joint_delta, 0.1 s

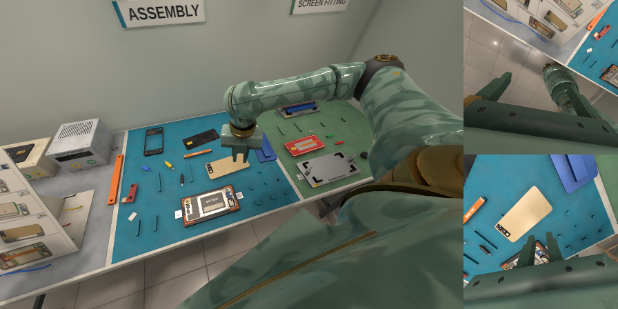R joints 94 59 -95 127 114 -101 -41, 392 -238 919, 0 1 -100, -64 -77 -1, 22. L joints 134 77 -101 125 156 -130 97, 361 347 1099, 1 0 -100, 0 -100 0, 110. Torso joints 299. Base. Camera 145 -42 1328, 52 -35 -78, -55 -83 0

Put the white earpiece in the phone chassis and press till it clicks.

R496607510485509500453499 L500499500500500500501500 B500500500
